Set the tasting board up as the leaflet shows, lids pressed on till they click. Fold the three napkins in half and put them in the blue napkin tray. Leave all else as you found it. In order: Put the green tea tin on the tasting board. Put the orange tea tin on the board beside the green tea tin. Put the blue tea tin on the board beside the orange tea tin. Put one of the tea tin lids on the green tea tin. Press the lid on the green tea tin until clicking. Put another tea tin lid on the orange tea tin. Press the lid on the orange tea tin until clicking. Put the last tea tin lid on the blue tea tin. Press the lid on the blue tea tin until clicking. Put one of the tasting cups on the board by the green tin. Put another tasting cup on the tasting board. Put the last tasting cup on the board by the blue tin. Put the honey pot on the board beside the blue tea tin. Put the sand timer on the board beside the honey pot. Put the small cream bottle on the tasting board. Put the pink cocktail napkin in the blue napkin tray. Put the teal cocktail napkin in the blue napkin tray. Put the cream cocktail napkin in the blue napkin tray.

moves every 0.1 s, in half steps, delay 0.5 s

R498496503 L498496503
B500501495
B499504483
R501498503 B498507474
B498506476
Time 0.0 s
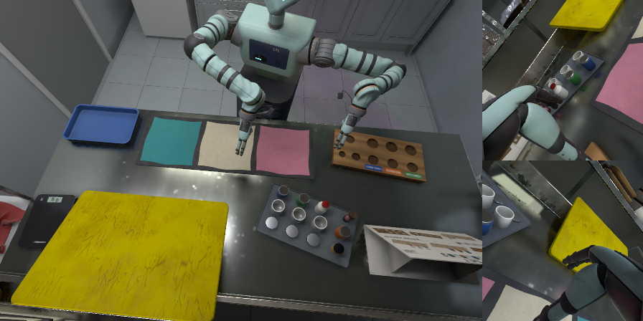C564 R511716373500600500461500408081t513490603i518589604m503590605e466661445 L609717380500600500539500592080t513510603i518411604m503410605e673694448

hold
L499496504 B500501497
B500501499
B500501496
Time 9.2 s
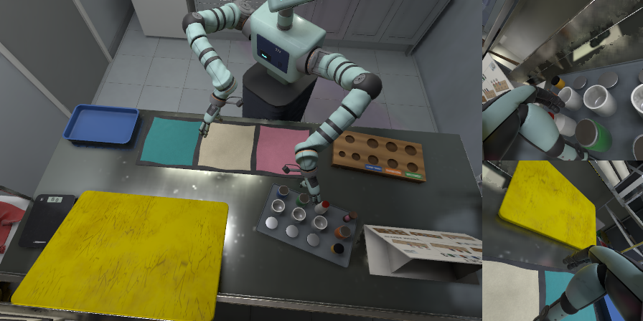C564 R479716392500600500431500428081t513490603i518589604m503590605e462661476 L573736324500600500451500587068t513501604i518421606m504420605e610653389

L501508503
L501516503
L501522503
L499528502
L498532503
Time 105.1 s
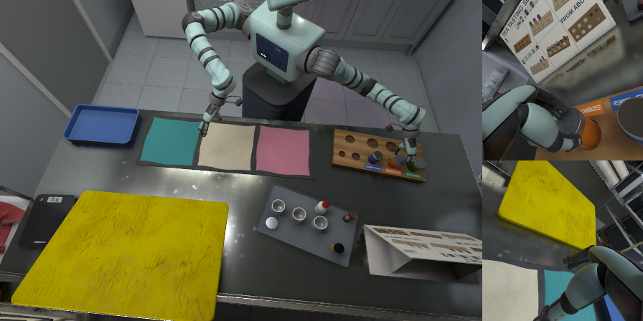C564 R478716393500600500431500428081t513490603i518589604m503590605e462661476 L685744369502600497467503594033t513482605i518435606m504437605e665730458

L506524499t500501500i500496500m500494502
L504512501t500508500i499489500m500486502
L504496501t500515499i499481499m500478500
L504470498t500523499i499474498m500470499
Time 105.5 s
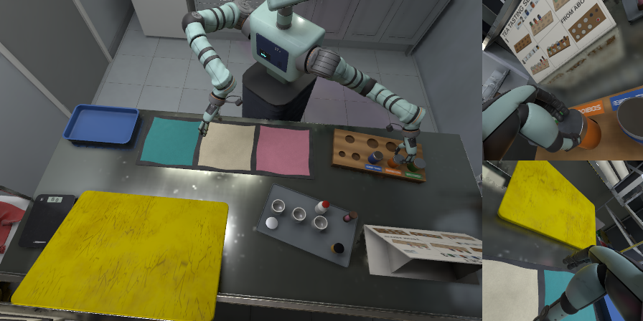C564 R478716393500600500431500428081t513490603i518589604m503590605e462661476 L686744369501600497467503594028t513481604i518440606m503442606e665729458

L495448497t500515499i500487499m500475497
L475442491500502500500t500506500i501498500m500495499
L453452481500504500500m500506500e513470473
L433470467500506500500m500509501e506486463
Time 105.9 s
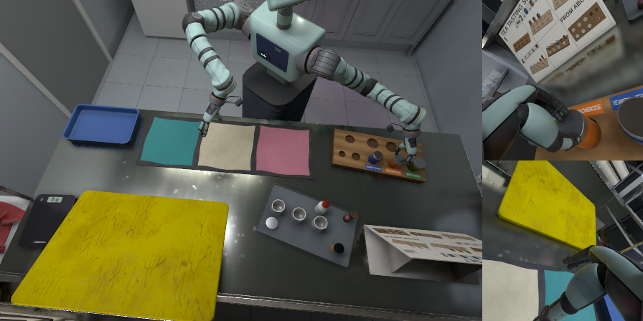C564 R478716392500600500431500428081t513490603i518589604m503590605e462661476 L686744369501600499467501594036t513485605i517434606m503437606e666728458

L421488457500508500500
L419494453500508500500i500501500
L419494453499506502500
L417492454499506502500
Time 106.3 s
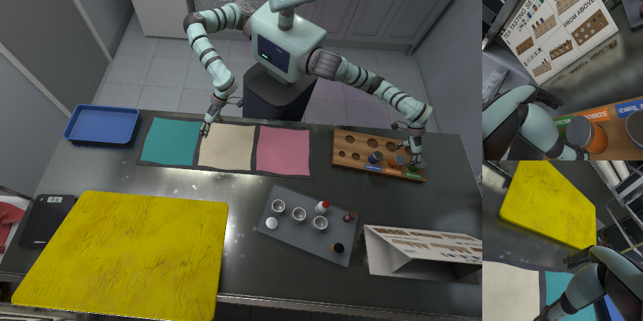C564 R479716392500600500431500428081t513490603i518589604m503590605e462661476 L683734366500600500468500595073t512502604i517418605m503413605e669720455

L416492456499508502500e492488440
L416492456501508503500e489490437
L416492456500506500500e487484436
L419494455500506500500
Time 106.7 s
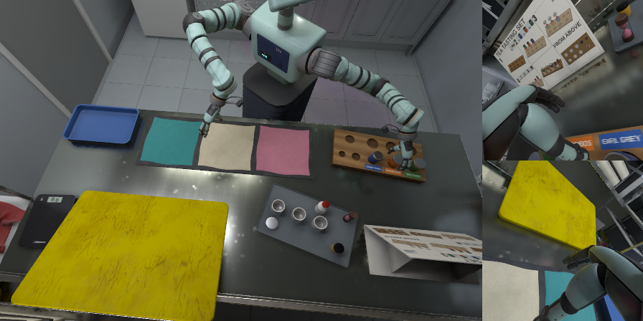C564 R479716392500600500431500428081t513490603i518589604m503590605e462661476 L666732357501600501473500596068t512501604i518420605m503420605e670717445

L419494455499508502500
L419492455499508502500
L418492457499506502500
L416492456499506502500
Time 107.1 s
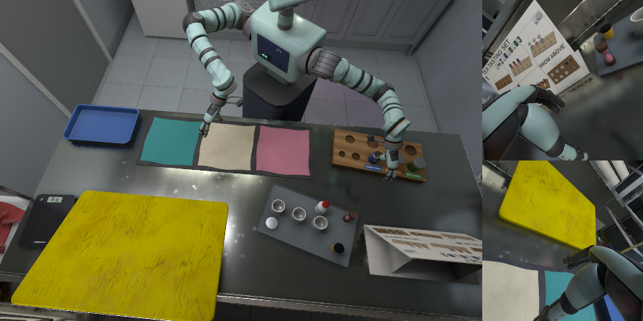C564 R479716392500600500431500428081t513490603i518589604m503590605e462661476 L647731346500600501477499597068t512501604i518420605m503420605e668713431

L416492456499506502500
L414494459
L412496463499500502500e455456438
Re501504496 L411496467499494502500e447448438
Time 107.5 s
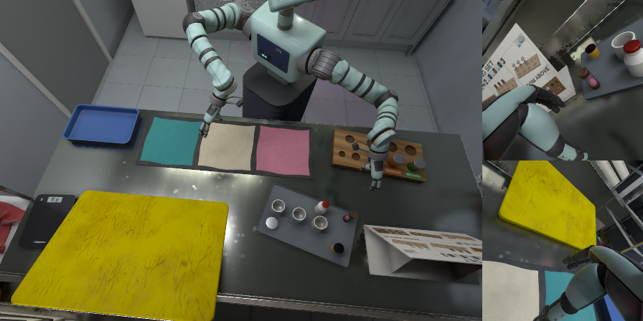C564 R479716392500600500431500428081t513490603i518589604m503590605e462661476 L629731335500600501482499598068t512501604i518420605m503420605e663707416

L411498472499490502500e440442438
Re501502496 L412500473499488502500e434468441
Re501502496 L414498474499488502500e426518441
L410500473499488502500e416556442
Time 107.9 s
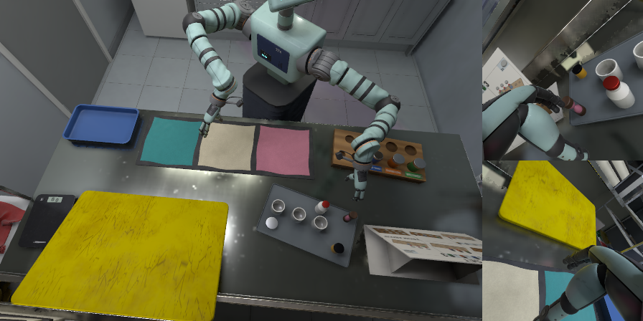C564 R479716392500600500431500428081t513490603i518589604m503590605e462661476 L610730325500600501485499599068t512501604i518420605m503420605e655697402

L405500473499488502500e404562445
L404500474499488502500
L404500474499488502500
L406500475497488501500
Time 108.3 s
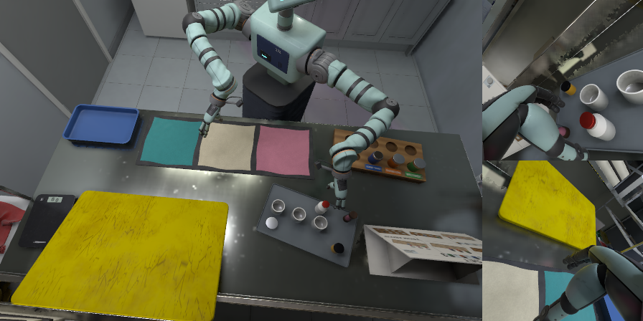C564 R478716392500600500431500428081t513490603i518589604m503590605e462661476 L591731318500600501477499597068t512501604i518420605m503420605e640691389

L407500477497488501500
L407500477500488500500
L412504477500488500500
L422516479497490501500
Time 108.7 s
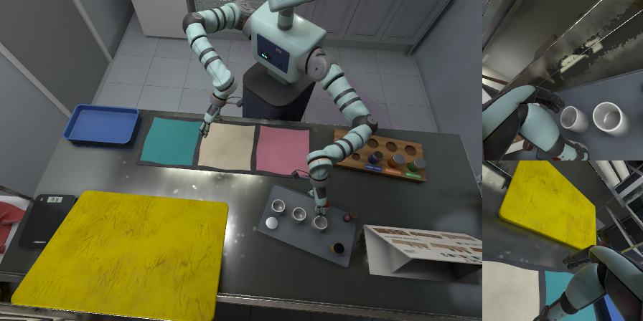C564 R479716392500600500431500428081t513490603i518589604m503590605e462661476 L571732311499600502468498595068t512501604i518420605m503420605e619701379

L440530486497492501500
L466542494
L488546499
L501540503
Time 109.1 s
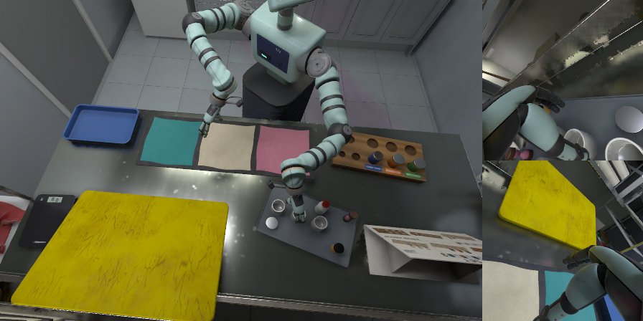C564 R479716392500600500431500428081t513490603i518589604m503590605e462661476 L551732305500600502459498591068t512501604i518420605m503420605e594703375

L504528505
L501514506
hold
hold
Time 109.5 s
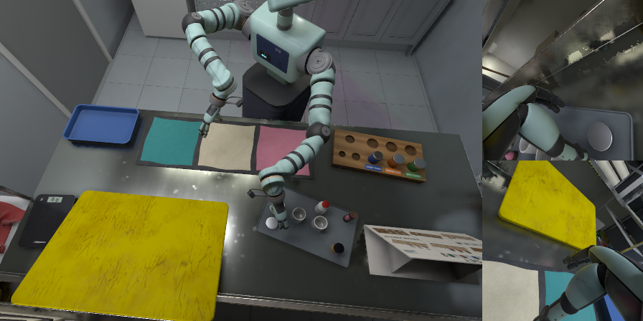C564 R478716392500600500431500428081t513490603i518589604m503590605e462661476 L539740302500600502454499589068t512501604i518420605m503420605e582704376

hold
hold
hold
L501494506
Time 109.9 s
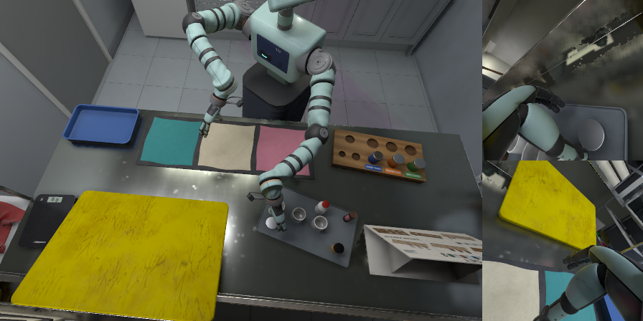C564 R479716392500600500431500428081t513490603i518589604m503590605e462661476 L540746301500600501454499589068t512501604i518420605m503420605e582706376

hold
L501496506
hold
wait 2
L501498506
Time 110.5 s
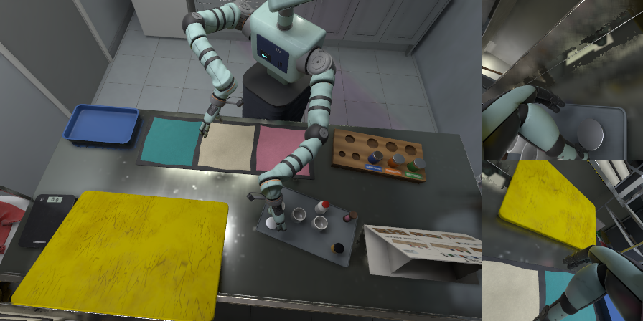C564 R479716392500600500431500428081t513490603i518589604m503590605e462661476 L540746302500600501454499589068t512501604i518420605m503420605e582706376

L499502504
L499506504497500501500
L497506505
L499506504
L499506504
L499506504
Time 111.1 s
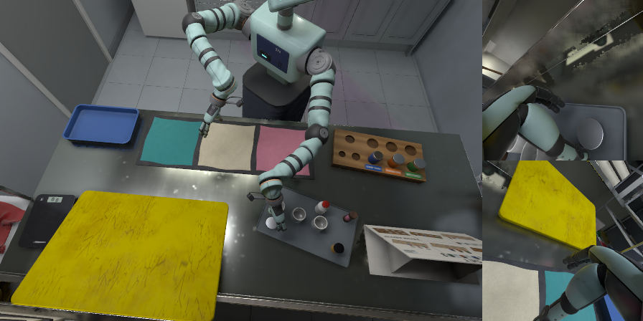C564 R479716392500600500431500428081t513490603i518589604m503590605e462661476 L540746302500600501454499589068t512501604i518420605m503420605e582707376

L502506504
L502508504
L502508504
L501506506
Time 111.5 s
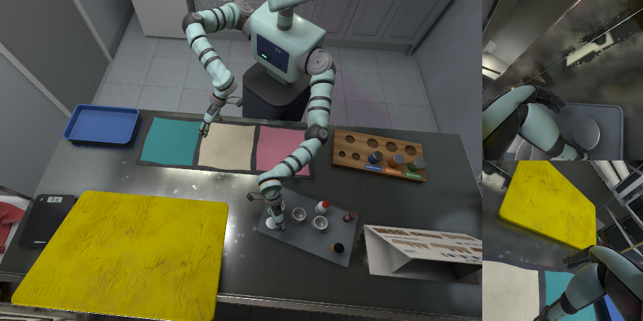C564 R479716392500600500431500428081t513490603i518589604m503590605e462661476 L539749302499600500454500589068t512501604i518420605m503420605e582708377

L499506504
L499508504
L499508504
L501506506
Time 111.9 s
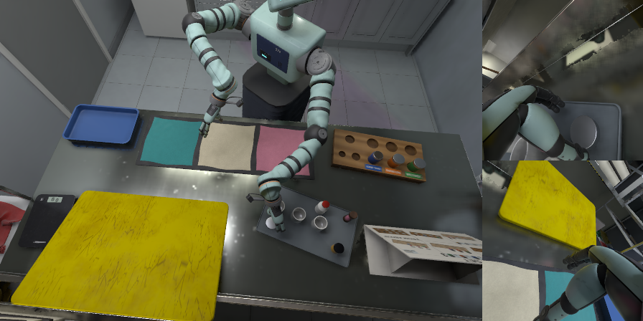C564 R479716392500600500431500428081t513490603i518589604m503590605e462661476 L539751302499600500454500589068t512501604i518420605m503420605e582709377

L501506506
L501506503
L501506503
L501506506
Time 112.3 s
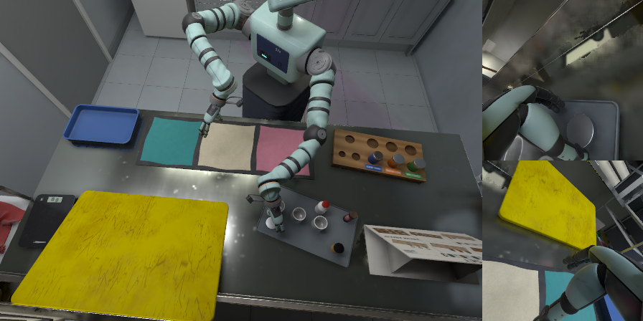C564 R479716392500600500431500428081t513490603i518589604m503590605e462661476 L539754302499600500454500589068t512501604i518420605m503420605e582710377

L501506506
L499506504
L499506504
L502506504
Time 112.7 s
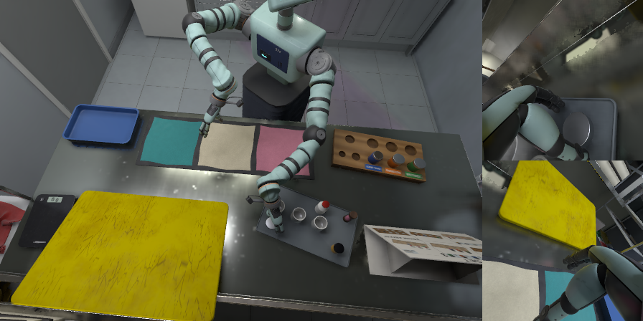C564 R479716392500600500431500428081t513490603i518589604m503590605e462661476 L539756302499600500454500589068t512501604i518420605m503420605e581711378

L502506504
L501504506
L501502506
hold
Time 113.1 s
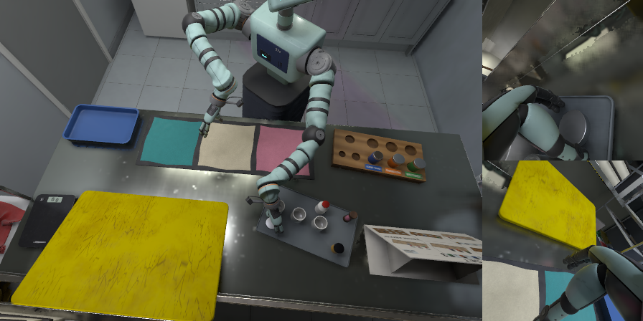C564 R479716392500600500431500428081t513490603i518589604m503590605e462661476 L539759302499600500454500589068t512501604i518420605m503420605e581712378

L499498504
L499498504
hold
L502498504
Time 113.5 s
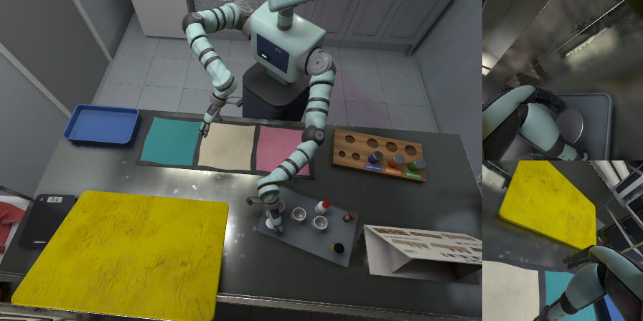C564 R479716392500600500431500428081t513490603i518589604m503590605e462661476 L539761302499600500454500589068t512501604i518420605m503420605e581712378

L502498504500498500500
hold
L499498504500500500500t500499500i500502500m500501500
Lt500495500i500506500m500505500
hold
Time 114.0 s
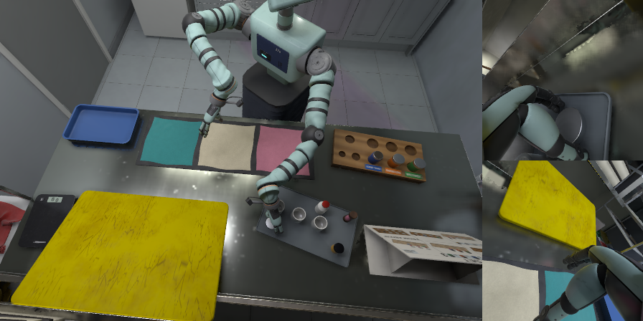C564 R479716392500600500431500428081t513490603i518589604m503590605e462661476 L539761302499600500454500589068t512501604i518420605m503420605e580712378

Lt500495500i500506500m500505500
Lt500495500i500506500m500505500
Lt500495500i500506500m500505500
Lt500495500i500505500m500505500
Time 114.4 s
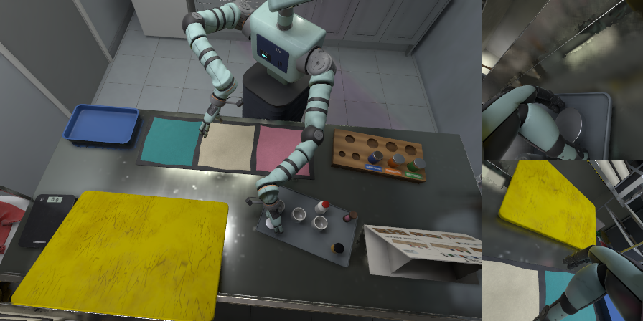C564 R479716392500600500431500428081t513490603i518589604m503590605e462661476 L539761302500600500454500589065t512500604i518423605m503421605e580712378

Lt500495500i500505500m500505500
Lt500495500i500505500m500505500
Lt500501500i500501500m500505500
Lt500501500m500505500
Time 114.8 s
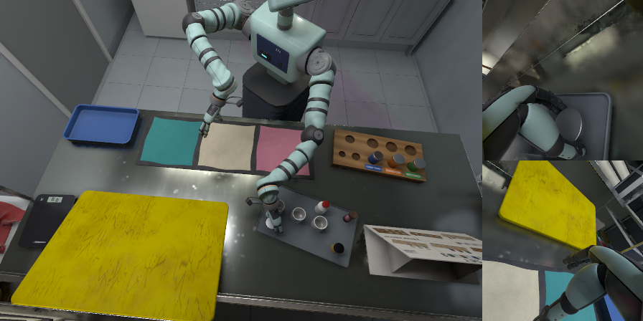C564 R479716392500600500431500428081t513490603i518589604m503590605e462661476 L539761302500600500454500589053t512494604i518430605m503426605e580712378

Lm500505500
Lm500502500
Lt501492500i500504500
Lt501484499i500509499m500503500
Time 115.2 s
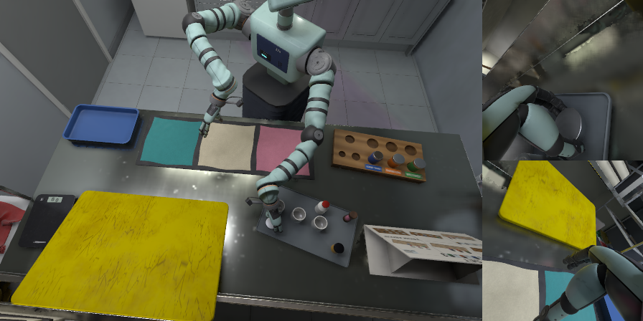C564 R479716392500600500431500428081t513490603i518589604m503590605e462661476 L539761302500600500454500589047t512492604i518433605m503432605e580712378

Lt502477497i500514498m500505499
Lt501479497m500506499
Lt501478496i499515497m500509498
hold
hold
